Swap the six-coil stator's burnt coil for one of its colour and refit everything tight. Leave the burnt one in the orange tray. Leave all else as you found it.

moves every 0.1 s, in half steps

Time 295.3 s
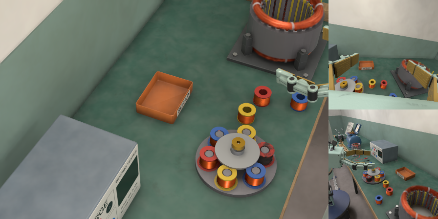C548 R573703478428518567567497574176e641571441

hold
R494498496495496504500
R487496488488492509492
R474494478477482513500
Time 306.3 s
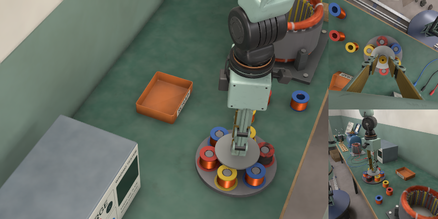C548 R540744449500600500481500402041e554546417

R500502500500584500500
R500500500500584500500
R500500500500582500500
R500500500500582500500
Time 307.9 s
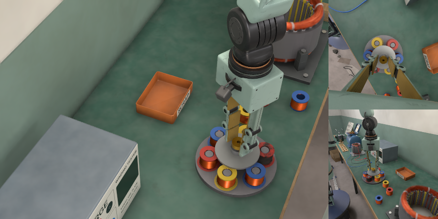C548 R540744449500600500451500587041e554547417

R500500500500580500500
R498500501500580500500
R500500500500580500500
R500500500500580500500
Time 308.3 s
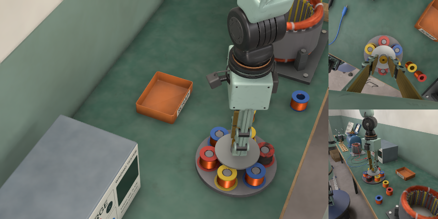C548 R540744449500600500509500600041e554547417

R500500500500580500500
R500500500500580500500
R500500500500582500500
R500502500500580500479
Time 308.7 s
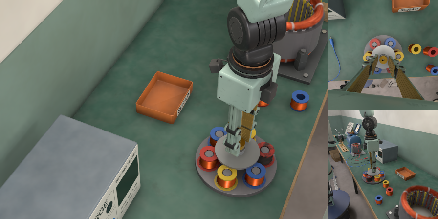C548 R540744449500600500565500576041e554547417

R500500500500556500500
R500500500500524500500
hold
hold
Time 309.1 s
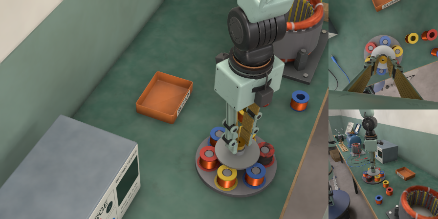C548 R540744449500600500582500557030e554547417

hold
hold
R500500500500474500500
R500500500500442500500
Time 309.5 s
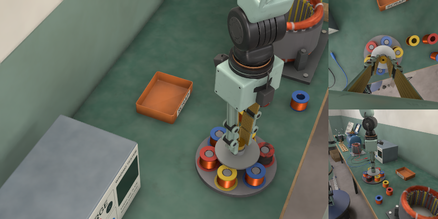C548 R540744449500600500578500563030e554547417

R500500500500422500500
R500500500500418500500
R500500500500420500500
R499500498500420500500
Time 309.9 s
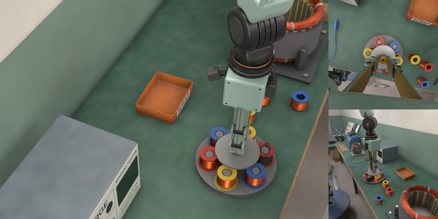C548 R540744449500600500522500597030e554547417

R499500498500420500500
R499500498500420500500
R500498500500420500500
R499498498500420500500
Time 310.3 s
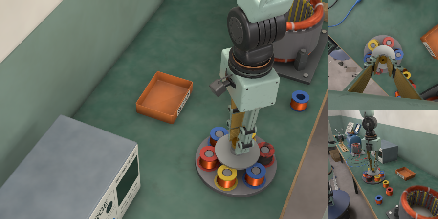C548 R540744449500600500463500593030e554547417

R499498498500420500500
R499498498500420500500
R499498498500420500500
R499498498500420500500
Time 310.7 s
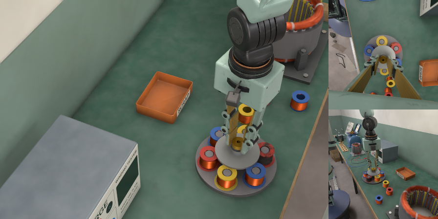C548 R540744449500600500417500556030e554547417

R499498498500420500500
R499498498500420500500
R499498498498420501500
R499498498498420501500
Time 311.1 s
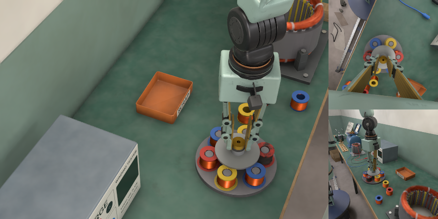C548 R540744449500600500400500499030e554547417

R499498498500420500500
R501498497500420500500
R499498498500420500500
R499498498500418500500
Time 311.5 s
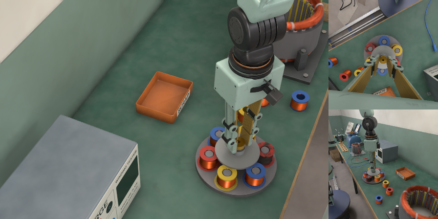C548 R540744449500600500419500442030e554547417

R499498498500416500500
R501498497500416500500
R501496497499416498500
R501496497499418498500
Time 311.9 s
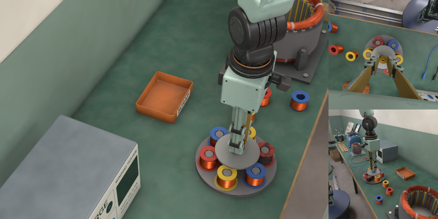C548 R540744449500600500468500405030e554547417

R499496498500418500500
R499496498498416501500
R502496499500418500500
R502496499501418497500
